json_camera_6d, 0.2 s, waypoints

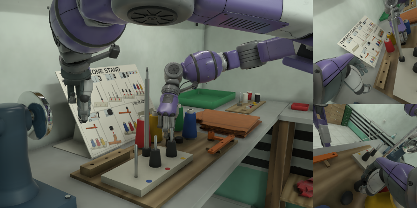R 48 104 968, -1 98 21, -26 20 -94, 20, tips 15 28 125, 24 63 125, 6 62 126, -10 41 64. L -180 26 706, -1 98 21, 26 21 -94, 35, tips 15 -22 124, 24 -72 125, 6 -72 125, -10 -40 66. Base. Camera 360, 1 -98 -21
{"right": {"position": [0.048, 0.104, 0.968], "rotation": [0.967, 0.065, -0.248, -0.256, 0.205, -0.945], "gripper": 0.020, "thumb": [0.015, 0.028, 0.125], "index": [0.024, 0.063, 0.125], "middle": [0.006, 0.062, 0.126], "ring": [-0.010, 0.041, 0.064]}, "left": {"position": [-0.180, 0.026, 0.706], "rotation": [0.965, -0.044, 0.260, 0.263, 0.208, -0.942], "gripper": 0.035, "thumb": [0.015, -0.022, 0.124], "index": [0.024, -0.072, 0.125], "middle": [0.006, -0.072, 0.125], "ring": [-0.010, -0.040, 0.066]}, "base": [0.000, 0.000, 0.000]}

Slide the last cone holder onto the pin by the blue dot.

{"right": {"position": [0.048, 0.101, 0.967], "rotation": [0.967, 0.064, -0.248, -0.256, 0.205, -0.945], "gripper": 0.005, "thumb": [0.016, 0.034, 0.123], "index": [0.024, 0.061, 0.124], "middle": [0.006, 0.058, 0.124], "ring": [-0.010, 0.041, 0.061]}, "left": {"position": [-0.180, 0.026, 0.706], "rotation": [0.965, -0.044, 0.260, 0.263, 0.208, -0.942], "gripper": 0.035, "thumb": [0.015, -0.022, 0.124], "index": [0.024, -0.072, 0.125], "middle": [0.006, -0.072, 0.125], "ring": [-0.010, -0.040, 0.067]}, "base": [0.000, 0.000, 0.000]}
